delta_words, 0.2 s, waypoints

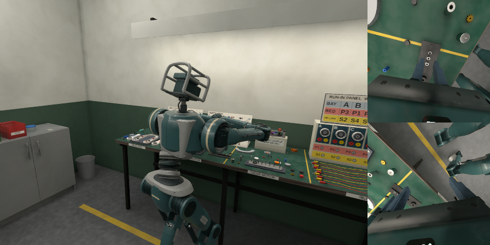R 227 485 1283, 2 100 1, -84 2 -55, 100. L 333 542 1431, 2 100 1, -45 2 -89, 23. Base. Camera 611, 0 23 97, 100 -2 0

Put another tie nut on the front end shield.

R right 0 L down 1 tipaway 0
